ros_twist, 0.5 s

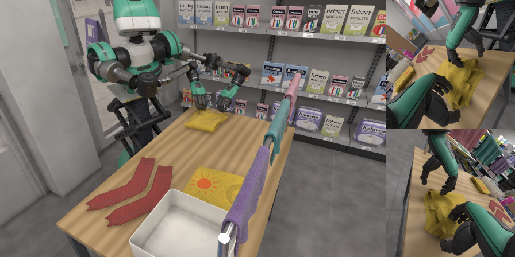R 387 184 59, 1 0 -100, 95 -31 1, 54, tips 15 12 124, 21 81 125, 4 81 125, -13 81 122, -27 83 110. L 501 254 61, -1 -1 -100, 9 100 -1, 51, tips 15 -14 124, 21 -80 125, 4 -80 125, -12 -80 121, -28 -82 109. Base. Camera 1228 -638 666, -62 56 -55, 68 74 -2

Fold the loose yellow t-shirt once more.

right_twist: {linear: {x: 0.001, y: -0.001, z: -0.067}, angular: {x: -0.01, y: -0.03, z: 0.00}}
right_gripper: {position: 0.054}
right_thumb: {thumb_x: 0.000, thumb_y: 0.000, thumb_z: 0.000}
right_index: {index_x: 0.000, index_y: 0.000, index_z: 0.000}
right_middle: {middle_x: 0.000, middle_y: 0.000, middle_z: 0.000}
right_ring: {ring_x: 0.000, ring_y: 0.000, ring_z: 0.000}
right_little: {little_x: 0.000, little_y: 0.000, little_z: 0.000}
left_twist: {linear: {x: 0.001, y: -0.003, z: -0.067}, angular: {x: -0.03, y: 0.00, z: 0.00}}
left_gripper: {position: 0.051}
left_thumb: {thumb_x: 0.000, thumb_y: 0.000, thumb_z: 0.000}
left_index: {index_x: 0.000, index_y: 0.000, index_z: 0.000}
left_middle: {middle_x: 0.000, middle_y: 0.000, middle_z: 0.000}
left_ring: {ring_x: 0.000, ring_y: 0.000, ring_z: 0.000}
left_little: {little_x: 0.000, little_y: 0.000, little_z: 0.000}
cmd_vel: {linear: {x: 0.000, y: 0.000}, angular: {z: 0.000}}
